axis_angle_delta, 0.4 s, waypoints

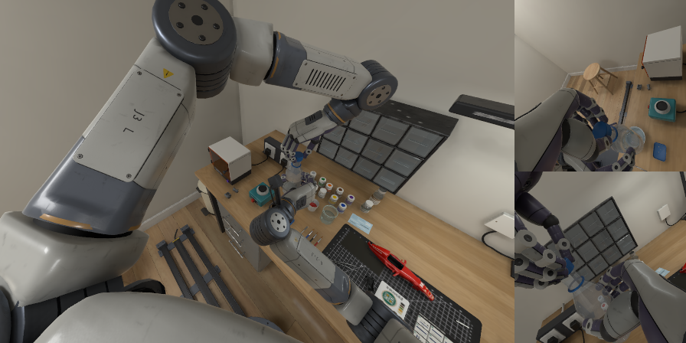R 524 42 313, 88 36 -32, 39 -92 5, 47, tips 17 12 125, 20 74 126, 3 74 126, -13 73 121, -27 66 109. L 531 47 401, 1 0 -100, 24 -97 0, 20, tips 15 -30 124, 23 -63 125, 4 -66 124, -12 -61 122, -27 -62 109. Base. Head 20 45. Camera 126 28 717, 66 24 -71, 34 -94 0

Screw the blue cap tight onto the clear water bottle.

right position: 0.0 0.0 0.0; gripper: 3.3; thumb: 0.1 4.0 -1.1; index: 0.0 -2.4 -0.6; middle: 0.1 -1.3 -0.4; ring: 0.0 -0.4 -0.1; little: 0.0 0.0 0.0
left position: 0.0 0.1 -1.4; rotation: -0.74 0.67 -0.03 0.6; gripper: 0.5; thumb: 0.4 -3.0 -1.2; index: -0.2 1.9 -0.8; middle: 0.1 1.3 -0.5; ring: 0.0 -0.1 0.0; little: 0.0 0.0 0.0
base: 0.0 0.0 0.0
